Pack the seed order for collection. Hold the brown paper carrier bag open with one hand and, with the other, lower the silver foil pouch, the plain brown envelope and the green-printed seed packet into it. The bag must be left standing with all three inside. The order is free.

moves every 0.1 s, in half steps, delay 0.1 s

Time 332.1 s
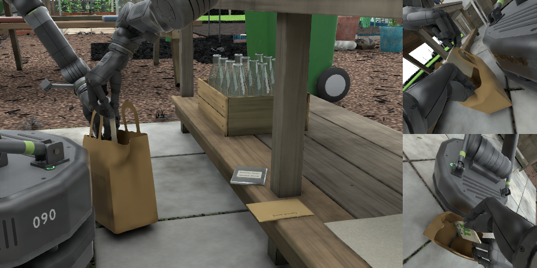C515 R447557509508599506419510442000t514539626i524550626m506552626r490542560l478541554e493491457 L435580534520594473443534575000t513460624i521454624m504453625r488453622l473451609e371480576

R515508512500496500500
R531522523498490502500
R531544523500490502500
R517564512500492500500
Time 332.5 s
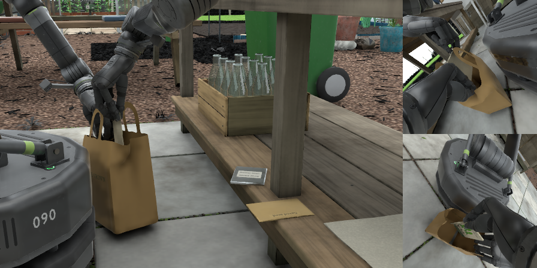C515 R451560512507600506422509438000t513539626i524549625m506553627r490542560l478541554e493491459 L435580534520594473443534575000t513460624i521454624m505453625r488453622l473451609e371480576

R504576504502496498500
R498578500
R494578497502500498500
R492578497504500498500
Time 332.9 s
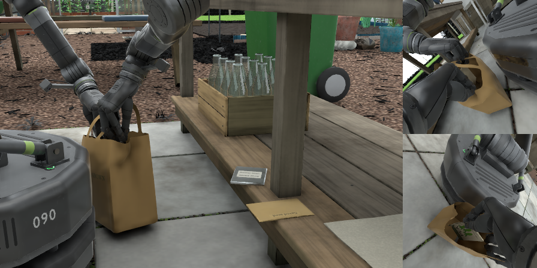C515 R452575513508600506423510437000t512540626i524549625m506554627r490542560l478541554e489494463 L435580534520594473444534575000t513460624i521454624m505453625r488453622l473451609e371480576

R491580495504502498500
R491578495
R492576497502502498500
R492570499502502498500
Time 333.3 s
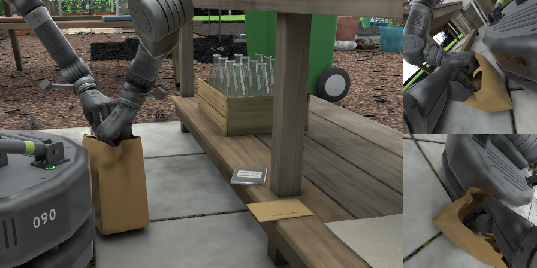C515 R450592512509599508423512437000t511540626i524549625m507555628r490542560l478541554e482497466 L435580534520594473444534575000t513460624i521454624m504453625r488453622l473451609e371480576

R494562499502502498500
R496552498502502498500
R496540498
R498528500
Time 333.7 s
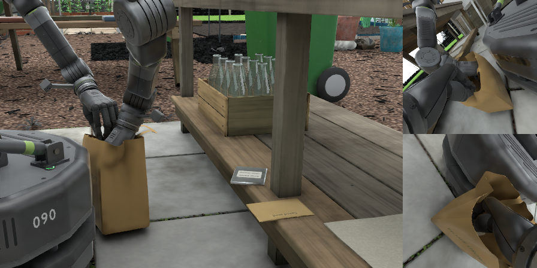C515 R449604512511599508422513439000t510541625i524549625m507556628r490542560l478541554e474500472 L435580534520594473444534575000t513460624i521454624m504453625r488453622l473451609e371480576

R498514500
hold
hold
hold
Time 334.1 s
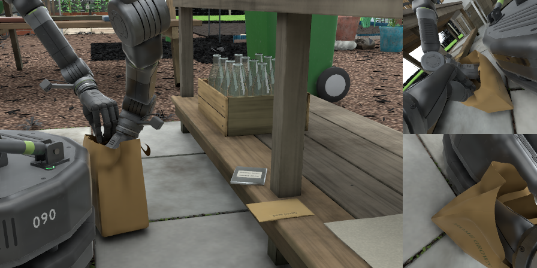C515 R449607512511599508422514439000t509542625i524548625m507557629r490542560l478541554e470501475 L435580534520594473444534575000t513460624i521454624m504453625r488453622l473451609e371480576

hold
hold
hold
hold
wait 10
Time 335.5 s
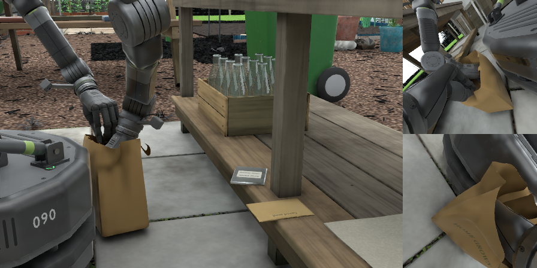C515 R449607512511599508422514439000t509542625i524548625m507557629r490542560l478541554e470501475 L435580534520594473444534575000t513460624i521454624m504453625r488453622l473451609e371480576

hold
hold
hold
hold
hold
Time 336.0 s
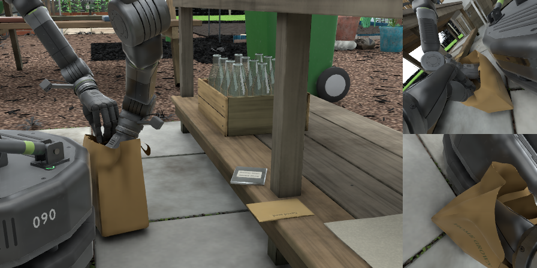C515 R449607512511599508422514439000t509542625i523548625m507557629r490542560l478541554e470501475 L435580534520594473444534575000t513460624i521454624m504453625r488453622l473451609e371480576

hold
hold
hold
hold
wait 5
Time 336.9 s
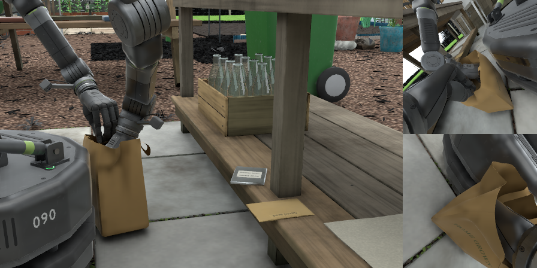C515 R449607512511599508422514439000t509543625i524548625m507558629r490542560l478541554e470501475 L435580534520594473444534575000t513460624i521454624m504453625r488453622l473451609e371480576

hold
hold
hold
hold
hold
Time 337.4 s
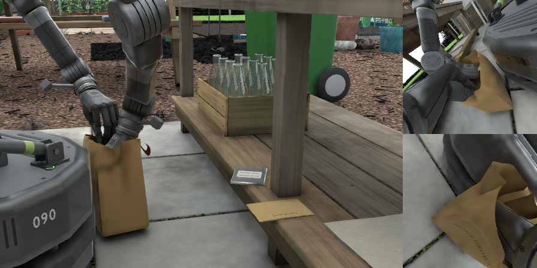C515 R449607512511599508422514439000t508543625i523547625m507558629r490542560l478541554e470501475 L435580534520594473444534575000t513460624i521454624m504453625r488453622l473451609e371480576

hold
hold
hold
hold
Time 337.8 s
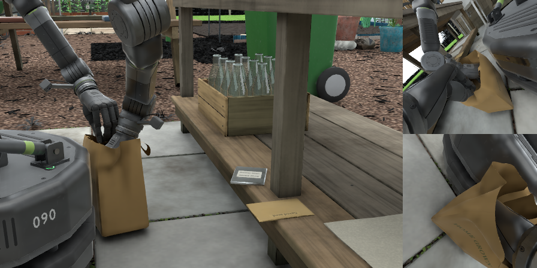C515 R449607512511599508422513439000t510541625i524548625m507556628r490542560l478541554e470501475 L435580534520594473444534575000t513460624i521454624m504453625r488453622l473451609e371480576

hold
hold
hold
hold
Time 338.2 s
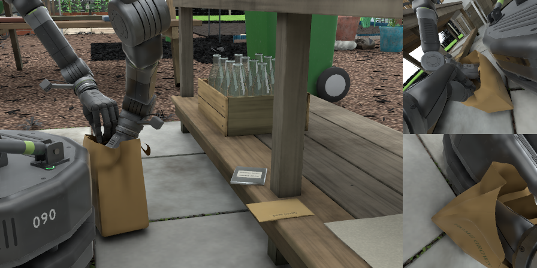C515 R449607512511599508422513439000t509541625i523547625m506555627r490542560l478541554e470501475 L435580534520594473444534575000t513460624i521454624m504453625r488453622l473451609e371480576

hold
hold
hold
hold
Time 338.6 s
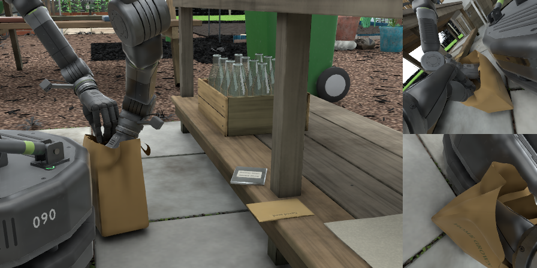C515 R449607512511599508422513439000t509541625i523547625m507556628r490542560l478541554e470501475 L435580534520594473444534575000t513460624i521454624m504453625r488453622l473451609e371480576

R500496500t506503499i500503500m500496496r500499501l501500501
Rt505489501i501515502m500507497r500498503l501499504
R500496500t504480499i500520500m500515497r500499505l500499503
R500496500t503479499i501522499m499516499r500499505l500500503
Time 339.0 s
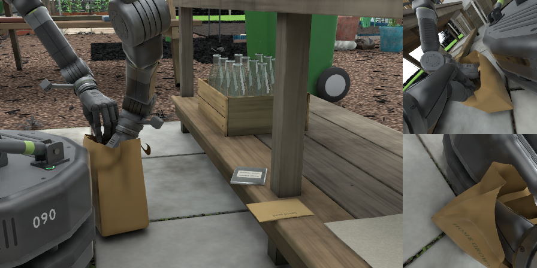C515 R449607512511599508422513439000t511541625i524551626m507556627r490541560l479541555e471501475 L435580534521594473444534575000t513460624i521454624m504453625r488453622l473451609e371480576

R500492500t501487499i499513498r500500502l500500502
R500474500i499506499r500500502
R502452500t500499500r500500501
R506426503
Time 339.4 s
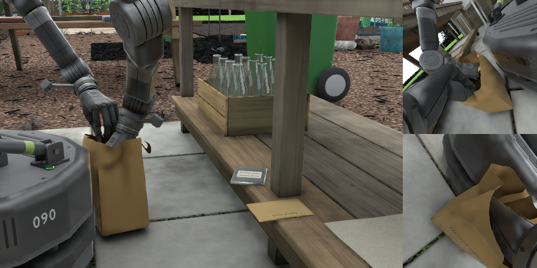C515 R449605512511599508422513439036t515521625i524572626m506572625r490540565l478540559e472500473 L435580534521594473444534575000t513460624i521454624m504453625r488453622l473451609e371480576

R507406507l500499501
R509392511502502500500
R509390511
R509390509502502498500l501500500
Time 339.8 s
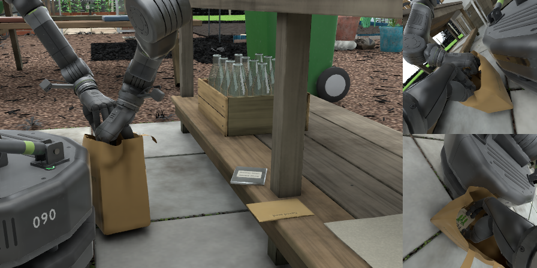C515 R450588514511599509422514439036t515521625i523572626m506573625r490540566l478539560e482497465 L435580534521594473443534575000t513460624i521454624m504453625r488453622l473451609e371480576

R505390508502504496500
R505390506502506496500
R505394506503506494500
R511402507503508494500
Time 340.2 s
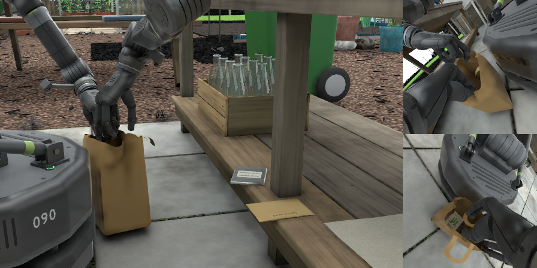C515 R452566515513599510421516441037t515521625i523572626m506573625r490540566l479539560e490493460 L435580534521594473443534575000t513460624i521454624m504453625r488453622l473451609e371480576

R513412507505508491500
R513428507505508491500
R511444505503506494500
R506468503
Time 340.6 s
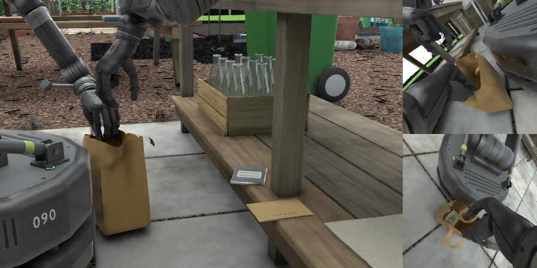C515 R454549516519597513419523446037t515521625i523572626m506573625r490540566l479539560e496489458 L435580534521594473444534575000t513460624i521454624m504453625r488453622l473451609e371480576

hold
hold
R500498500
hold
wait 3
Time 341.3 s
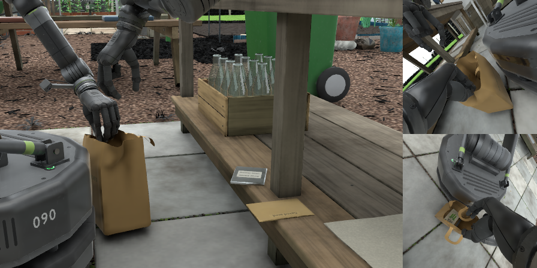C515 R455545517520597513418524447037t515521625i523572626m506573625r490540566l479539560e497488459 L435580534520594473443534575000t513460624i521454624m504453625r488453622l473451609e371480576

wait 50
R523500489504504496500
R548502477505508489500
R576504461508512485500
R591506452510512483500
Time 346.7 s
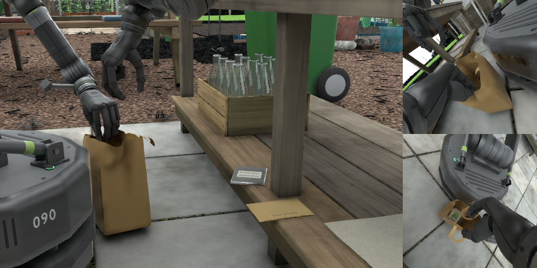C515 R460545515523596514418527450037t515521625i523572626m506573625r490540566l479539560e499486455 L435580534520594473444534575000t513460624i521454624m504453625r488453622l473451609e371480576

R605508446510514481500
R607512446510516479500
R604524444511518477500
R598542441511518475500
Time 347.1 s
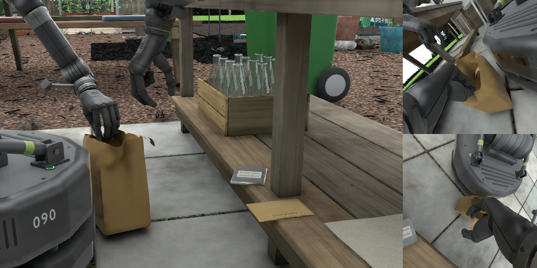C515 R477547506535592517418539458037t515521625i523572626m506573625r490540566l479539560e506476440 L435580534520594473443534575000t513460624i521454624m504453625r488453622l473451609e371480576

R588562440511518471500
R576578441511518469500
R564586445511516471500
R557590449511516473500
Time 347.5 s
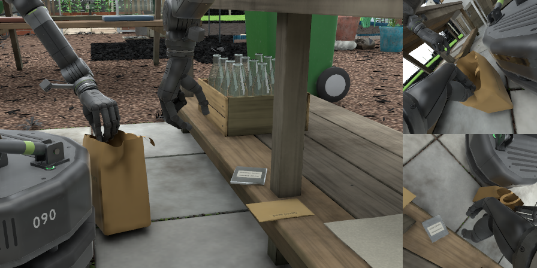C515 R499559493556581518423558474037t515521625i523572626m506573625r490540566l479539560e507469429 L435580534520594473443534575000t513460624i521454624m504453625r488453622l473451609e371480576

R544590461509512475500
R531588472506508479500
R517580488504504485500
R509570495503502490500
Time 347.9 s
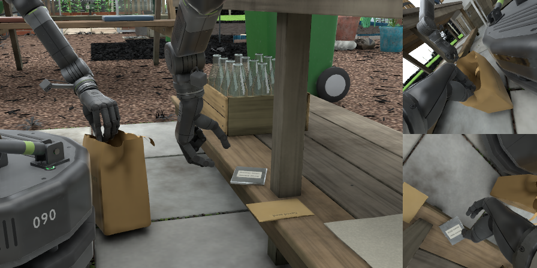C515 R509577485570569517433572484037t515521625i523572626m506573625r490540566l479539560e501475427 L435580534520594473443534575000t513460624i521454624m504453625r488453622l473451609e371480576

R504556500503500492500
R502542500501500494500
R498522500
R498506500
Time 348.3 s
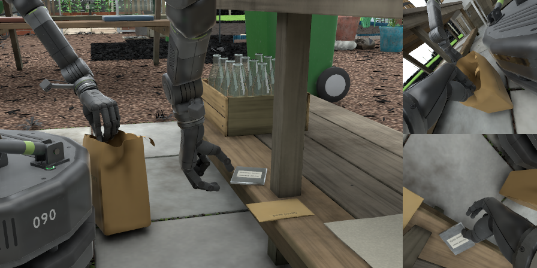C515 R511589484574565517437576486037t515521625i523572626m506573625r490540566l479539560e495483430 L435580534520594473443534575000t513460624i521454624m504453625r488453622l473451609e371480576

R498498502
hold
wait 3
R513498505t500505500i500495500m500496500
R523498509i500494500
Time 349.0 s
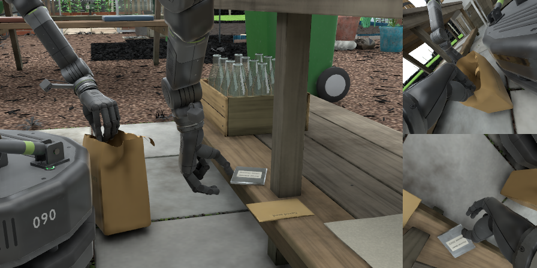C515 R511590484575564517437576485037t515521625i523572626m506573625r490540566l479539560e494483431 L435580534520594473443534575000t513460624i521454624m504453625r488453622l473451609e371480576

R532498513t500505500i500494500m500495500
R530498513t500505500i500494500m500495500
R527498511t500504500i500494500m500495500
R521496510t499505500i500494500m500495500
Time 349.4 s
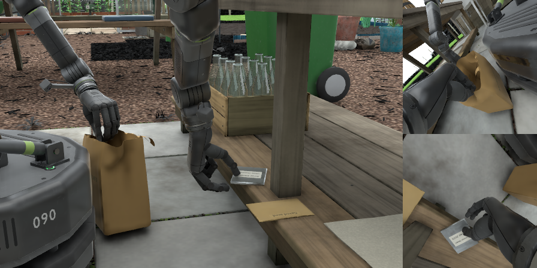C515 R516590486575564517437576485024t516527625i523565626m506567625r490540566l479539560e496483434 L435580534520594473443534575000t513460624i521454624m504453625r488453622l473451609e371480576

Rt499504500i500494500m500495500
R504496502t500505500i500494500m500495500
Rt500505500i500494500m500495500
Rt500501500i500498499m500495500
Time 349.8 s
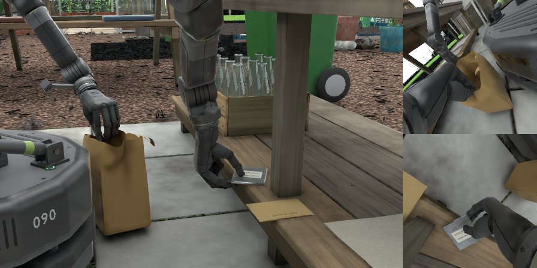C515 R519590487575564517437576485013t515532625i523558626m506561625r490540566l479539560e497483435 L435580534520594473444534575000t513460624i521454624m504453625r488453622l473451609e371480576

Rm500495500
Rm500495500
Rm500495500
Rt500505499i500499500m500499499
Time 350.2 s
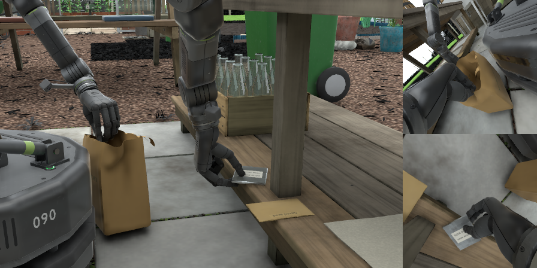C515 R519590488575564517437577486009t515532625i524557625m506555626r490540566l479539560e497483435 L435580534520594473443534575000t513460624i521454624m504453625r488453622l473451609e371480576

Rt501511497i500497499m500498498r500500498l500500499
R498494500t501515495i499494498m500496497r500500497l500500497
R494478499t501515496i499493498m500494497l501500497
R486456500r500500497
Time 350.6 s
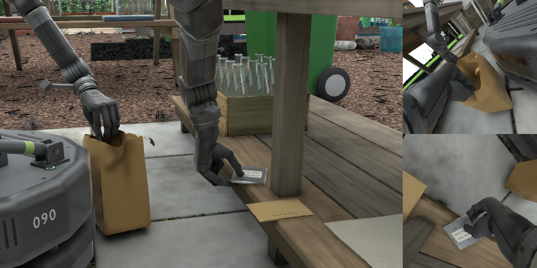C515 R519590488575564517437577486006t515535624i524556625m506555625r490540564l479539558e497483435 L435580534520594473443534575000t513460624i521454624m504453625r488453622l473451609e371480576

R473430507499496506500t501512496r500500497l501501498
R460414517497494510500t501512496i498493497m499494497l500500498
R447402528494492517500r500500497l500500498
R438398535492490519500i499495498r500500497l500500498
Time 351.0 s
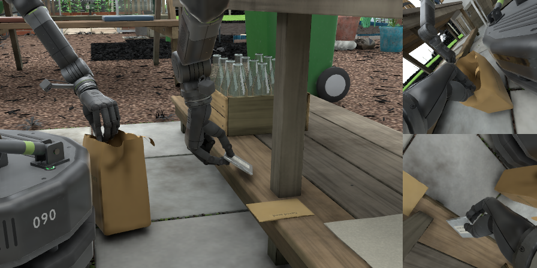C515 R513576490571568518434573483002t515537624i523554625m506553624r490540561l479539555e501477430 L435580534520594473443534575000t513460624i521454624m504453625r488453622l473451609e371480576

R434394540492488523500
R432398540492488523500r500501497l500501498
R426404542492488523500
R417412546491486523500
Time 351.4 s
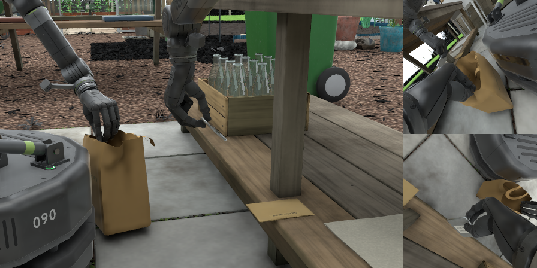C515 R499556498558579520425561474002t515537624i524554625m506553624r490540558l479540553e507470431 L435580534520594473443534575000t513460624i521454624m504453625r488453622l473451609e371480576

R411424546489484523500r500501499l500501499
R403434549487484526500
R399444548487484526500
R396450546487484524500m500495498r499502499
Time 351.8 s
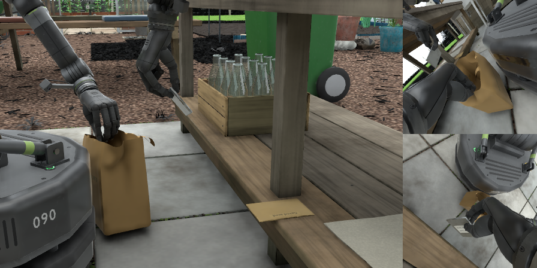C515 R481542507541589519420545461002t515537624i524554625m506553624r490541557l478541551e507474440 L435580534520594473443534575000t513460624i521454624m504453625r488453622l473451609e371480576

R400456541488484521500
R405460537488484521500
R414470524488488521500
R421480513490490519500e465534546
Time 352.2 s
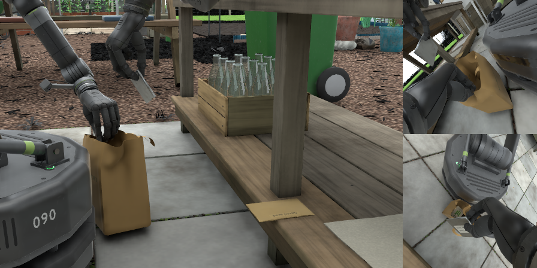C515 R460534515525596515419529449002t515537624i524554625m506553624r490543556l478541551e503483455 L435580534520594473443534575000t513460624i521454624m504453625r488453622l473451609e371480576

R437496495492494515500e470526519
R454506481493498511500e478518500
R476506483
R489502491498500502500
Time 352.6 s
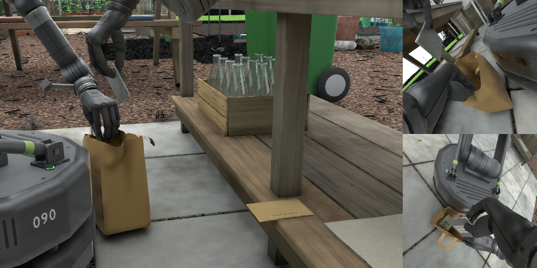C515 R449534514515598510418518445002t515537624i524554625m506553624r490543556l478541551e497488460 L435580534521594473443534575000t513460624i521454624m504453625r488453622l473451609e371480576

hold
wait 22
Rt500512496
hold
hold
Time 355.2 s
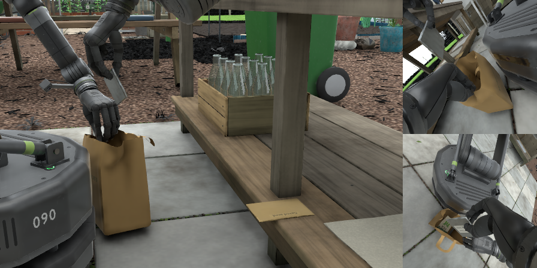C515 R448534513515598510418517445002t515537624i524554625m506553624r490543556l478541551e496489460 L435580534520594473443534575000t513460624i521454624m504453625r488453622l473451609e371480576

hold
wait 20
R508514499509498507500
R516534498516496514500
R526550495523494522500
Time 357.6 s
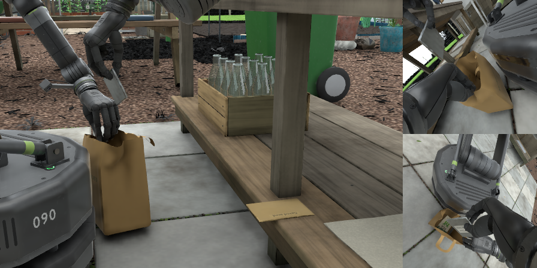C515 R448535513513598511418517445002t515537624i524554625m506553624r490543556l478541551e497488459 L435580534521594473443534575000t513460624i521454624m504453625r488453622l473451609e371480576

R526556497527492523500
R524570497524494519500
R514582498515496512500
R506590499509498507500
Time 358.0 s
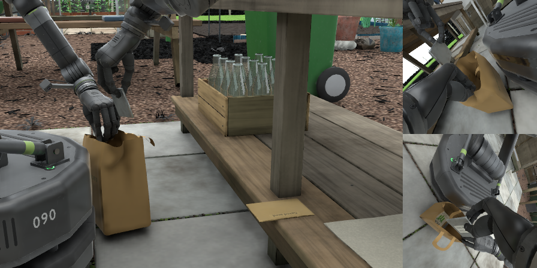C515 R453547513498596527419514444002t515537624i524554625m506553624r490543556l478541551e499485447 L435580534520594473444534575000t513460624i521454624m504453625r488453622l473451609e371480576

R502592498
R500592498
R498592498500500498500
R492590501493500495500
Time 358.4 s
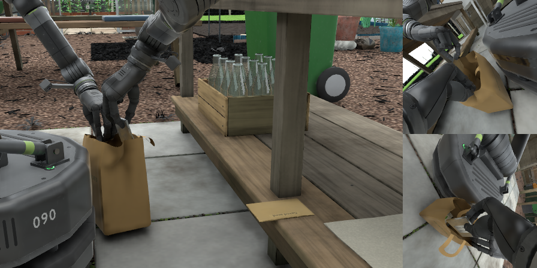C515 R453566513495595531419514444002t515537624i524554625m506553624r490543556l478541551e494489447 L435580534520594473443534575000t513460624i521454624m504453625r488453622l473451609e371480576

R488590499487502489500
R486588500482502486500
R484588498480500484500
R484582500480498484500t502512496
